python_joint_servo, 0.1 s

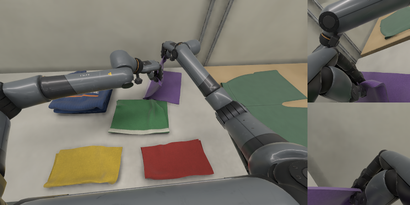R joints 47 26 -23 74 43 -43 -1, 800 -125 968, 42 22 -88, 78 42 47, 0, tips 16 32 122, 23 45 123, 6 46 124, -13 48 121. L joints 71 53 -75 111 58 -29 29, 585 -64 967, 17 -28 -95, -49 81 -33, 0, tips 17 -41 123, 24 -57 126, 6 -58 125, -13 -49 121. Torso joints 616. Base. Head -5 52. Camera 125 -6 1364, 61 -5 -79, -9 -100 0
right.servo_j([0.823, 0.462, -0.404, 1.289, 0.759, -0.742, -0.023])
right.gripper.move(0.000)
right.move_thumb(0.016, 0.032, 0.122)
right.move_index(0.023, 0.045, 0.123)
right.move_middle(0.006, 0.046, 0.124)
right.move_ring(-0.013, 0.048, 0.121)
left.servo_j([1.235, 0.923, -1.311, 1.935, 1.019, -0.505, 0.500])
left.gripper.move(0.000)
left.move_thumb(0.017, -0.041, 0.123)
left.move_index(0.024, -0.057, 0.126)
left.move_middle(0.006, -0.058, 0.125)
left.move_ring(-0.013, -0.049, 0.121)
torso.move(0.616)
base.move(0.000, 0.000, 0.000)
head.move(-0.086, 0.909)

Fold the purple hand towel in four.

right.servo_j([0.791, 0.489, -0.396, 1.297, 0.798, -0.739, -0.060])
right.move_thumb(0.022, 0.069, 0.103)
right.move_index(0.021, 0.025, 0.111)
right.move_middle(0.006, 0.035, 0.118)
right.move_ring(-0.012, 0.048, 0.121)
left.servo_j([1.251, 0.871, -1.342, 1.900, 1.056, -0.496, 0.442])
left.move_thumb(0.023, -0.080, 0.099)
left.move_index(0.022, -0.029, 0.112)
left.move_middle(0.006, -0.045, 0.118)
